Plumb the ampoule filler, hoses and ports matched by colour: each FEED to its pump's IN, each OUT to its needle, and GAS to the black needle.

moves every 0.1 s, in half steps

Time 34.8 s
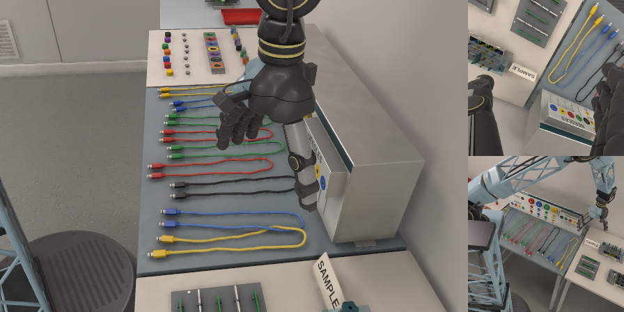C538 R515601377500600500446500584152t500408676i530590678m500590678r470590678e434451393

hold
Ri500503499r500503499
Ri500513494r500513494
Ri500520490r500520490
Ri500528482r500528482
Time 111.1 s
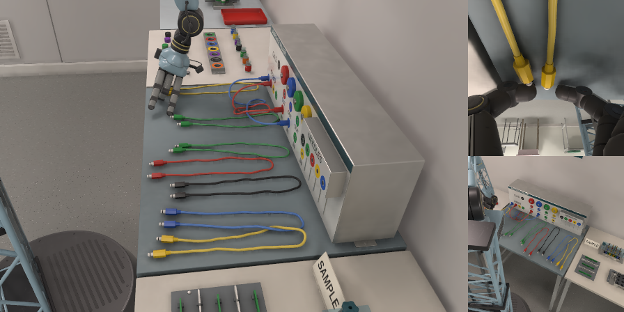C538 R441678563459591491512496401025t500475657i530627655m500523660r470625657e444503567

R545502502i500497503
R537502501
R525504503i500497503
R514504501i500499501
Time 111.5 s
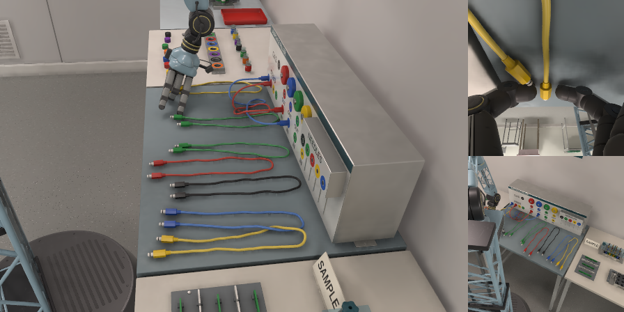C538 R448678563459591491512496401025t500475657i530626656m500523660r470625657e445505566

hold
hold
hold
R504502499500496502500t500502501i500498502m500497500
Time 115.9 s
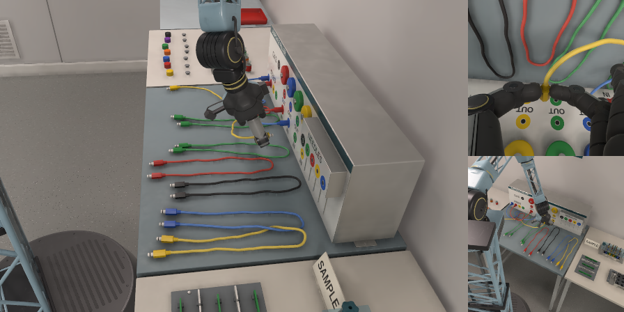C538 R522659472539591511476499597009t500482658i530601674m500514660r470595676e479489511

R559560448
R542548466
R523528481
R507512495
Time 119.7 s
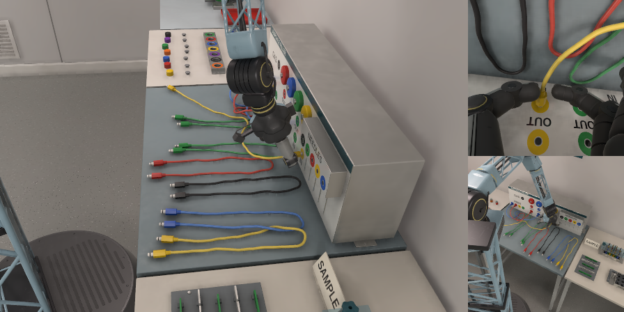C538 R538669468540591512473499596015t500480657i530613666m500518661r470610668e485501501

R500500500i500511492r500513491
Ri500510493m500499500r500512491
R500502498t500503501m500495500
R499502496t500504501m500494500
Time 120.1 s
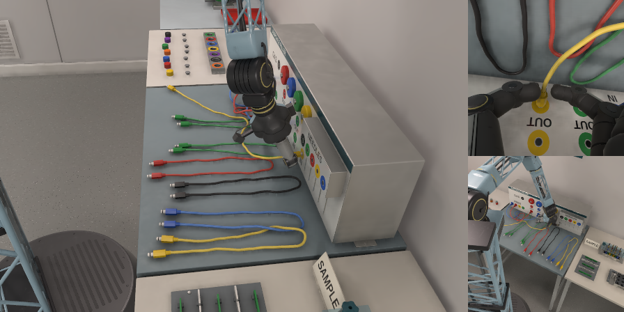C538 R538669468540591512473499596011t500481658i530624658m500516661r470624658e485501501

R501502496t500504500m500494499
Rt500504500m500494500
R502500502t500504500m500495500
R503496504t500500499m500498499
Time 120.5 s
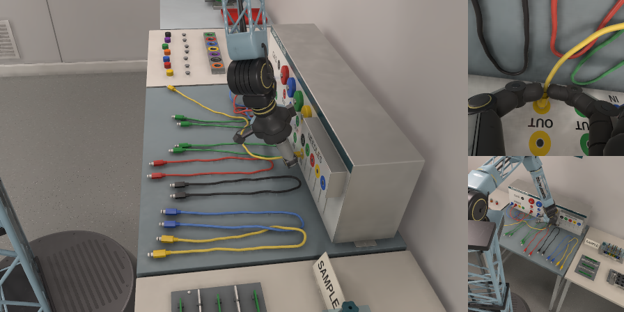C538 R538669467540591512473499596004t500484659i530624657m500511661r470624657e485502500

R505494505t500503498i500498502m500495497r500499501
R511496506t500505497i500493506m500491495r500495504
R518498507t500506497m500491495r500492507
R522496510i500492506r500492506
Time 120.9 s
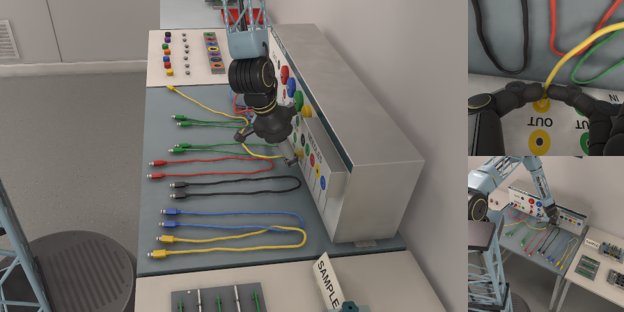C538 R539669468540591511474499596002t500485657i530619662m500510660r470619662e485501500

R529494513i500492506r500492506
R535494514i500492506r500492506
R537494515i500492505r500492505
R533496514i500492505r500492505
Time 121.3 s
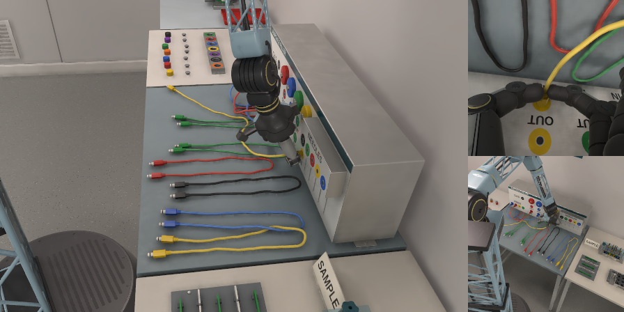C538 R540669468539591511475500597002t500485656i530609669m500511659r470609669e485501499

R527496511i500492505r500493504
R513498506i500492505r500492504
R504498501i500492505r500493504
R500500500i500494503r500493503
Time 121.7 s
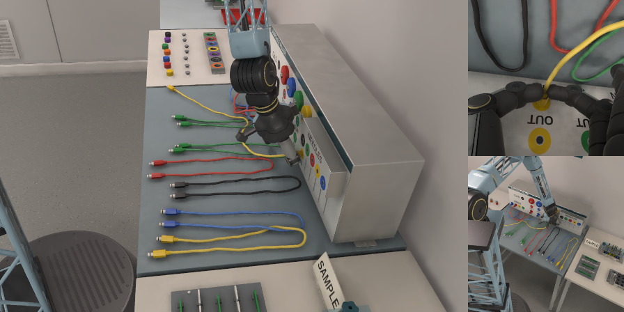C538 R540669468540591512474499597002t500485657i530600674m500511660r470600674e485501500

R498500500r500494503
R498500500
Rt500504499i500498501m500492497r500497501
Ri500498501m500493497
hold
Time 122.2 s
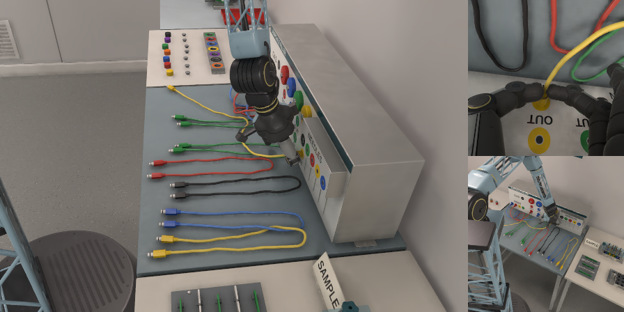C538 R540669468540591512473499596002t500485658i530596676m500510660r470594676e485501500

Rt500503499i500502498m500495497r500504498
Rt500497499i500515492m500503498r500515492
Rt500491500i500523486m500510499r500523487
Rt500490500i500521486m500512500r500521487
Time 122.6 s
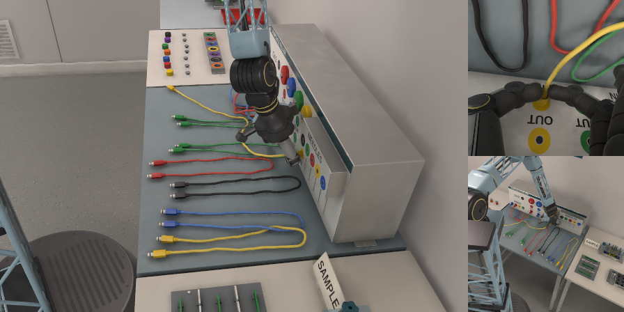C538 R540669468540591512473499596008t500482657i530608669m500513659r470607670e485501500

Rt500491501i500514490m500511501r500515489
Rt500495501i500510492m500506501r500510492
Rt500498500i500506495m500502500
hold
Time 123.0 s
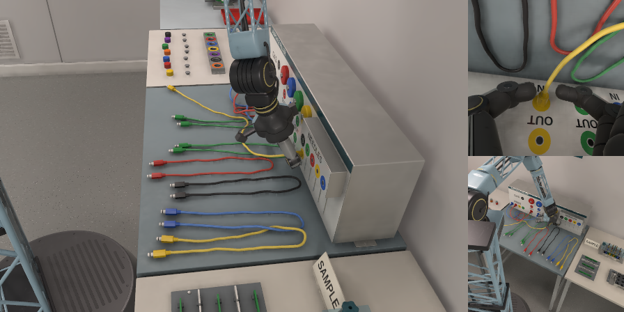C538 R540669468540591512473499596026t500474658i530624657m500524660r470625657e485501500

hold
hold
R494490499
R487474498
R468456502498498500500
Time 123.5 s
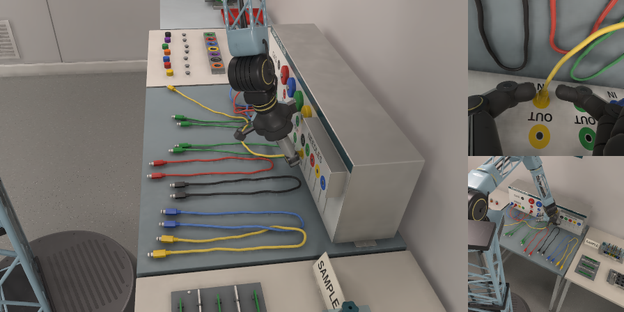C538 R538666468540591512473499596026t500474658i530625657m500523660r470625657e484499500

R441444513498492500500
R421444533495482505500
R406454550491472508500
R403472569490460510500
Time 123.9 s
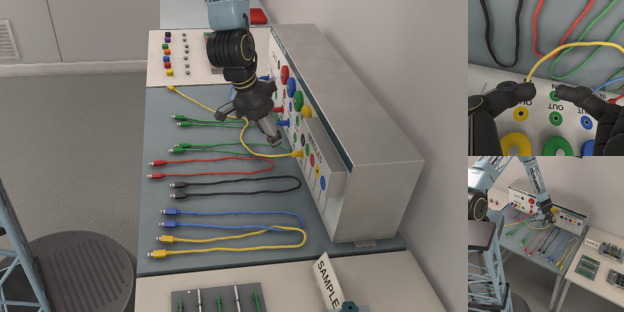C538 R522655474536592513461502592026t500474658i530625657m500523660r470625657e479487511

R406490585488452512500
R416502597488446512500
R424510604490442514500
R426514605492438514500
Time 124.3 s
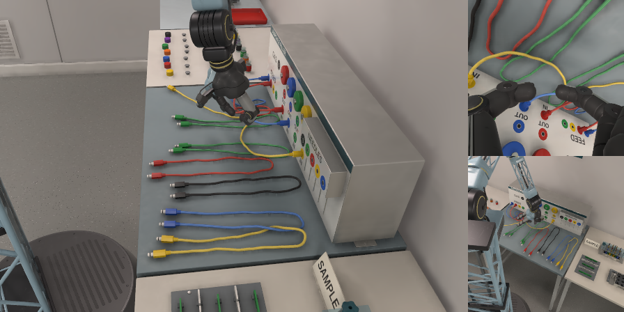C538 R503654494522596517428504569026t500474658i530625657m500523660r470625657e470483528

R428514605496434513500
R428514605498432513500
R431514607502432512500
R430514607504434511500e462510556
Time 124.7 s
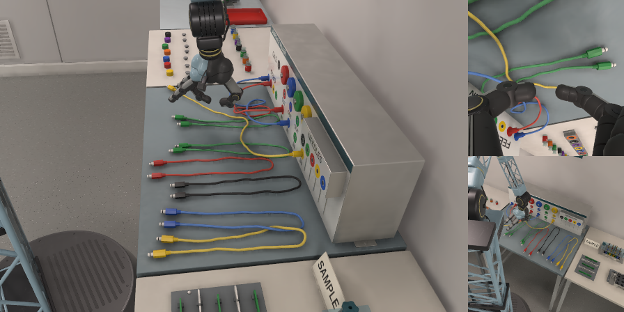C538 R487657517504597522403498525026t500474658i530625657m500523660r470625657e462484542

R430514603508434509500e462514556
R428514605510436508500
R431514607514438508500
R432514604516442507500
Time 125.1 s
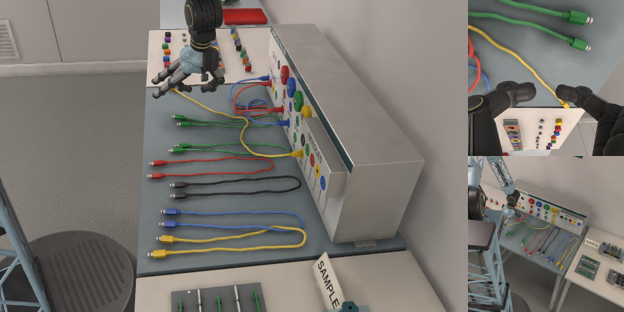C538 R471660540486596526403493476026t500474658i530625657m500523660r470625657e453486554

R430514603515448505500
R431512598515456505500
R437512595515462503500
R449510577511472502500
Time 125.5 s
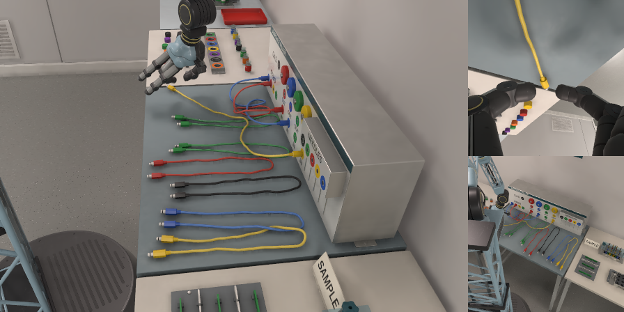C538 R456663562473592529418494443026t500474658i530625657m500523660r470625657e445490562

R464506556509484502500
R479502530504492501500
R494500509
hold
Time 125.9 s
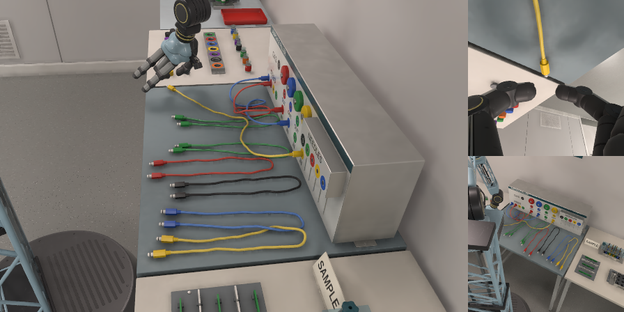C538 R450664570470591529424495436026t500474658i530625657m500523660r470625657e442490565

R500500500
hold
R500512500
R500530500502498500500
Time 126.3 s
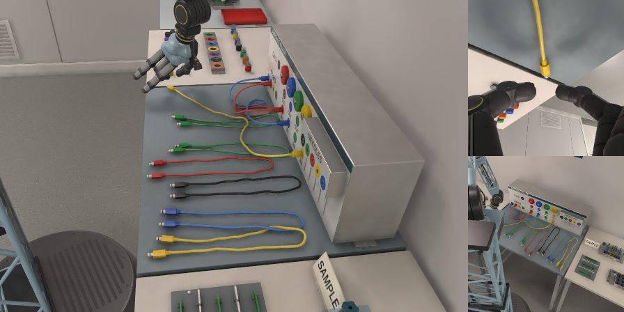C538 R450666570470591530423496436026t500474658i530625657m500523660r470625657e442491565

R498548502
R498556502500498502500
R498550502500498502500
R496536503
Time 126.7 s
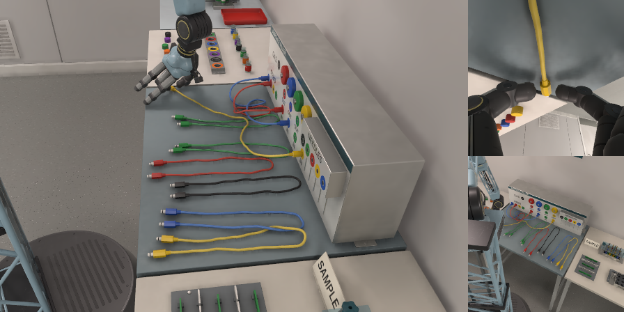C538 R450677571468590530425495434026t500474658i530625657m500523660r470625657e445502566

R496520503
R498508500500500498500
hold
R500502500t500500501i500499501
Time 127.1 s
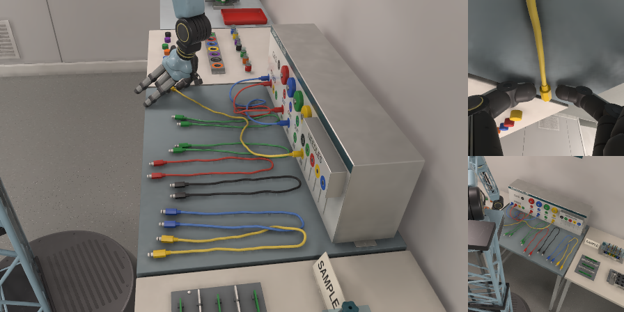C538 R450678571469590529425495434025t500475657i530626656m500523660r470625657e445504566

Rt500501501
Rt500504501m500496500
Rt500505501m500495500
R500504500m500495500
Rt500503500m500495500
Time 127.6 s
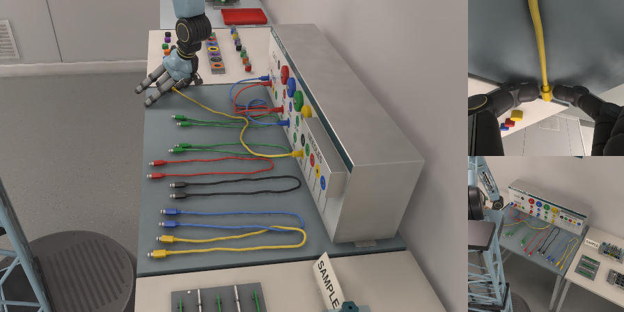C538 R450678571469590529425495434016t500479657i530626655m500519660r470625657e445504566

R498504498t500502500m500495500
Rt500502500m500495500
Rt500498500m500499499
Rt500507496i500496504m500485491r500498502
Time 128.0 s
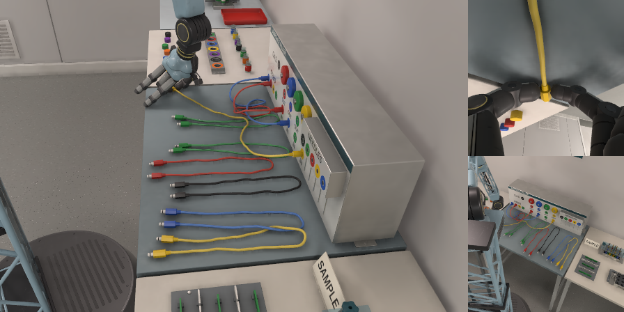C538 R450679571469590529425495434013t500480657i530626656m500516660r470625657e445505566

Rt500516491i500493506m500473481r500494505
Rt500522486m500467474r500491508
Rt500521487i500492507m500468475r500492507
Rt500522487m500466475r500492506
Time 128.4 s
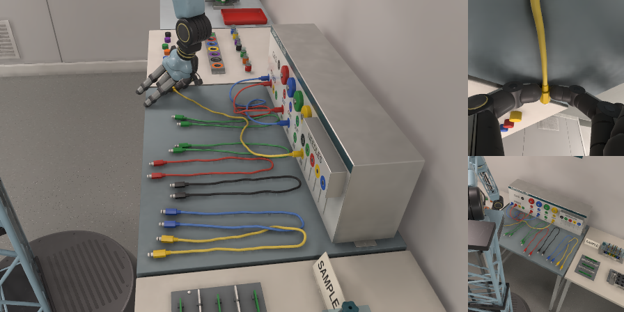C538 R450679571468590528425494434009t500482656i530625657m500514659r470617664e444505567

Rr500492506
Rm500466474r500494504
Ri500492506m500465473r500498501
hold
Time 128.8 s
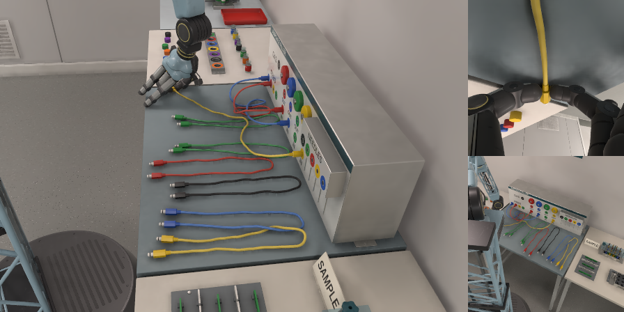C538 R450679571468591528425494434009t500482656i530624657m500514660r470605672e444505567

R500500502
R500494502
R502486502
R502476502i500492506
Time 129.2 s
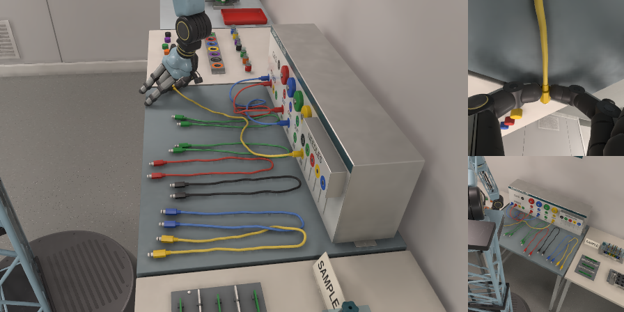C538 R450677571469590529425495434009t500482656i530618662m500514660r470603673e444503566

R500480500i500492506r500505497e494480501
R500490500t500518489i500492505m500469477r500503498e494494503
Rt500515492i500492505m500473482r500500499
Rt500512494i500492505m500478486r500497501
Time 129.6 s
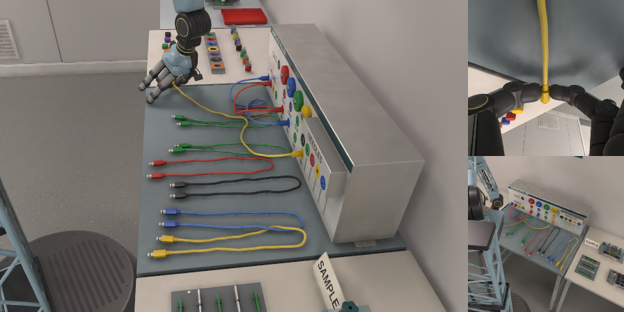C538 R450675571469590530425496434009t500482657i530609668m500514660r470604673e443501567

R500500498t500509496i500492505m500483490r500496502
R502484498500502500500i500492505r500494503
R504462499500504500500i500492504
R517440495494524499500i500492504r500497501
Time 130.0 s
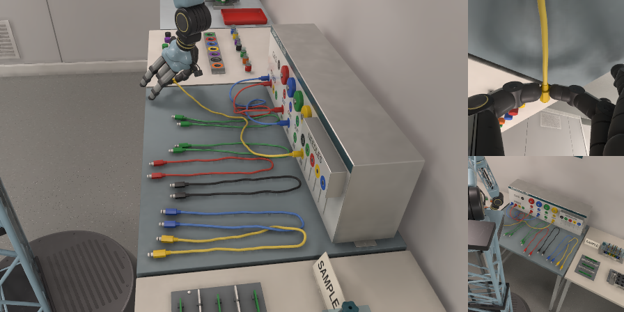C538 R451669571470591530422495437009t500482657i530600674m500514660r470598675e443497566

R534424487488554500500t500510495i500493504r500498501
R554430484488578500500t500511494m500481488r500498501
R571454478490588500500t500513493i500498501m500477485r500498501
R577476477494590501500t500515491m500474482
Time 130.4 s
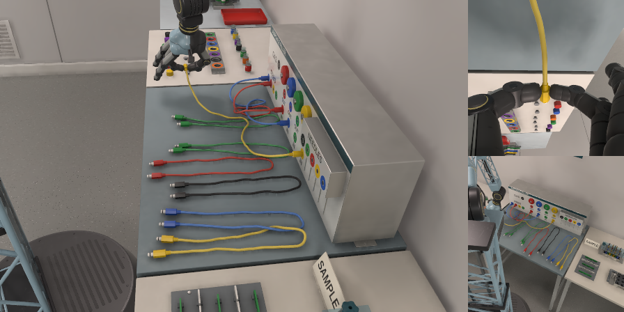C538 R464656567490593534401492493009t500482657i530594677m500514660r470596676e444481561

R578486479498592502500t500518489m500471479r500499500
R575490478505592503500t500520488m500468476e523490473
R577490477511590504500t500522486m500466472r500499500e524496475
R579492477517590505500e531504470
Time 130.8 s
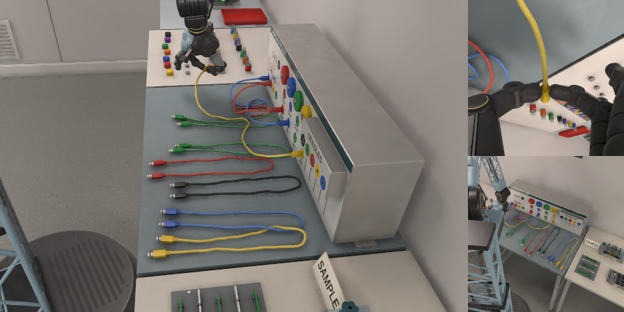C538 R482654563512592538420487558009t500482657i530594676m500514660r470595676e450478554

R583492476521590504500t500523485m500464471e534506465
R591502473525586505500
R600516471531582504500
R602536471525560503500
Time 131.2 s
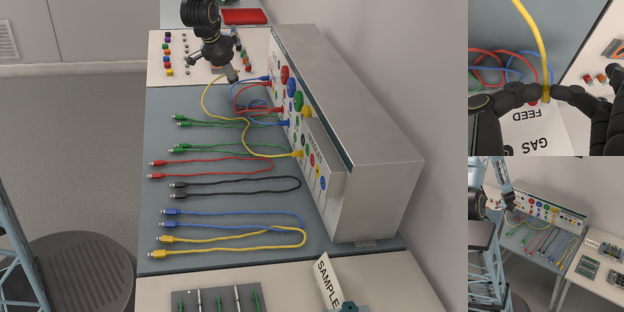C538 R503656557534585541470469590009t500483657i530594676m500514660r470594676e460482543

R591558477513526502500
R570560485504506499500
R543550492
R522530496
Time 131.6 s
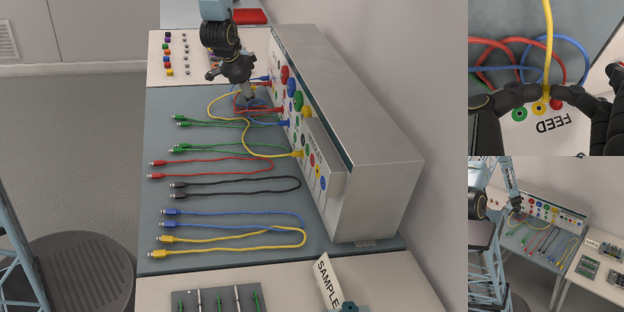C538 R516667554536584541477465591009t500483657i530594676m500514660r470594676e470495535

hold
Rt500521487i500499500m500465473r500499500
R498500500t500518489i500495502m500469478r500495502
Rt500515491i500491503m500473482r500492503
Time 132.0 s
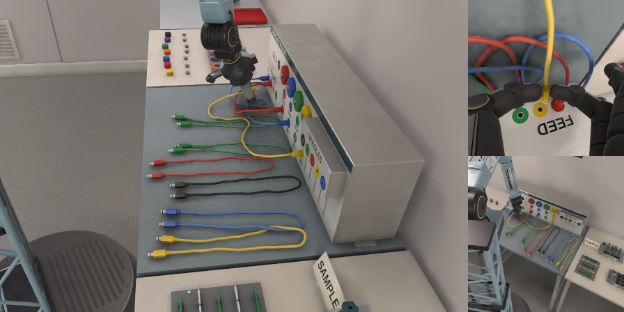C538 R517668554536584541476466591009t500483657i530592677m500514660r470592677e470497534

R511502502499498506500t500512494i500493503m500478486
R527504503499494514500t500510495i500499501m500480488r500499501
R541504500497492519500t500513493i500504499m500477485r500504499
R544502498496494513500t500515491i500506498m500473482r500505498
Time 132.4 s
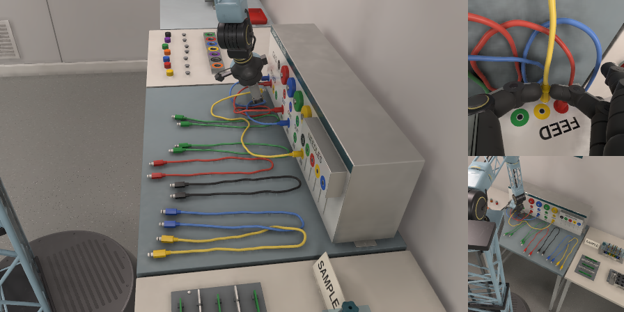C538 R523669554526587541476465591009t500482657i530590678m500514660r470590678e476496523

R539498501t500518490m500470479r500504498
R525498505500500502500t500518489
R519498503t500515491i500498501m500474483r500498501
R514498501t500512494m500479488
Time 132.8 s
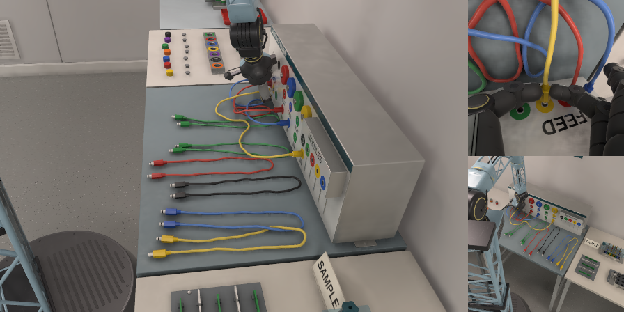C538 R528669555525588540476465591009t500482657i530592678m500514661r470592677e479497515

R513498502t500511494i500499500m500480488r500499500
R511498502i500501499r500501499
R517498503t500514492i500503499m500476485r500503499
R521498502t500516491i500503499m500473482r500503499
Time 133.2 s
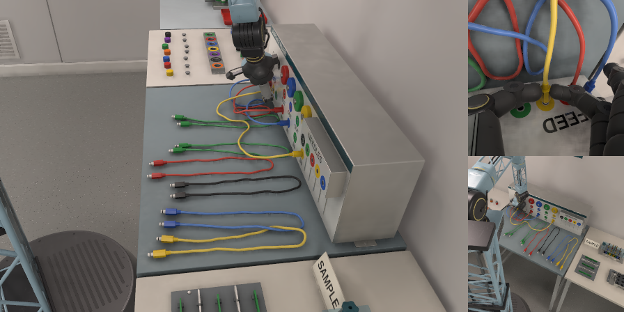C538 R529669555525588541476465591009t500483657i530593677m500515661r470592677e480498514

R525498503t500518489m500470479
Rt500520488m500467476
R521498506t500522486m500464472
Rt500523485m500463471
